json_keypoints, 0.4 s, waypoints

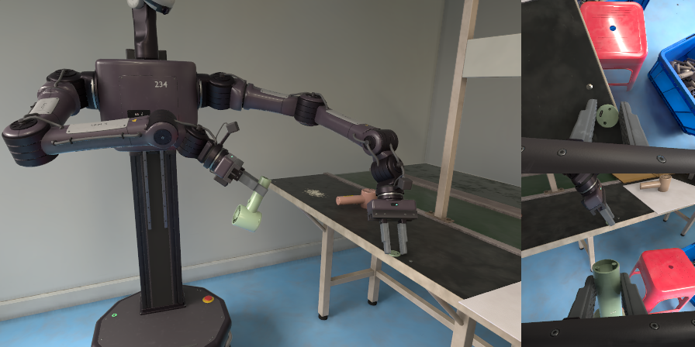R 458 250 155, 32 77 -55, 94 -32 11, 28. L 593 553 16, 51 -17 -84, -32 -95 0, 28. Camera 1248 -6 406, -92 29 -25, 30 95 1
{"right": {"points": [419.5, 157.5, 221.8, 435.4, 257.3, 152.6, 481.0, 241.9, 157.9]}, "left": {"points": [532.5, 573.3, 117.1, 585.8, 530.2, 15.7, 601.1, 575.6, 15.7]}}

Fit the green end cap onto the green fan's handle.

{"right": {"points": [420.0, 159.3, 221.6, 449.2, 254.5, 153.8, 468.0, 248.2, 156.0]}, "left": {"points": [533.6, 576.0, 115.1, 586.5, 534.7, 13.3, 600.6, 576.2, 13.1]}}
